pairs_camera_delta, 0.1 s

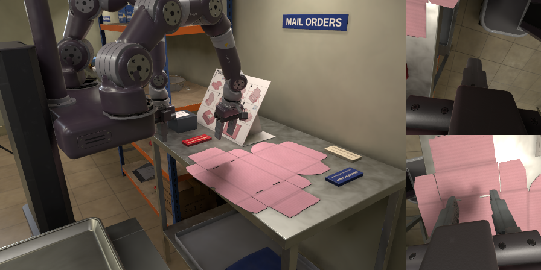R 80 -7 1190, -14 81 58, 80 -26 55, 50. L -147 11 1172, 3 93 37, -79 25 -56, 0. Base. Camera 560, -4 -93 -37

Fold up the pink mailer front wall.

R: position x=+0 y=+0 z=+0 rotation rx=-0.1 ry=+0.0 rz=+0.0 | L: position x=+0 y=+0 z=+0 grip=+1 | base forward=+1 left=-9 turn_left=+0.0
